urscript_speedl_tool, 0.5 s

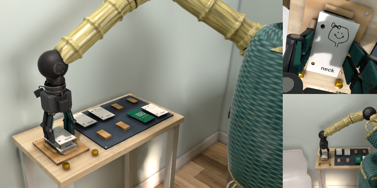R -255 497 803, -1 100 0, 71 1 71, 59. Camera 551, 1 40 92, 100 -3 0

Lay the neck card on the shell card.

speedl(in_tool([-0.001, -0.001, 0.023, 0.00, 0.00, 0.00]), a=5)
rq_move(141)
